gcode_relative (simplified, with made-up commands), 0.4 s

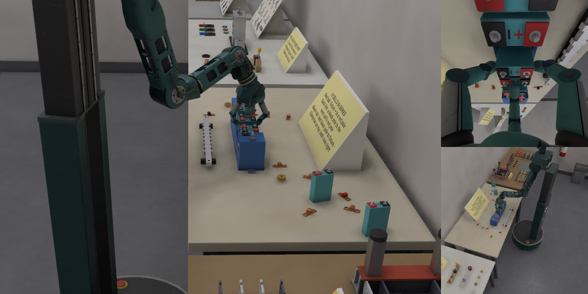R 348 351 106, -8 39 -92, -94 28 20, 52, tips 0 -41 153, 37 21 153, -18 10 147. Base. Camera 495 -1419 856, -12 89 -44, 99 15 3

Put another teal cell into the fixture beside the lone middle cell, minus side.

G91 G1 X-0.9 Y-0.6 Z10.1 A0.0 B0.0 C0.0 S70.7
M100 (thumb) 0.0 -7.3 0.1
M100 (index) 6.2 3.3 0.1
M100 (middle) -16.6 9.1 3.0
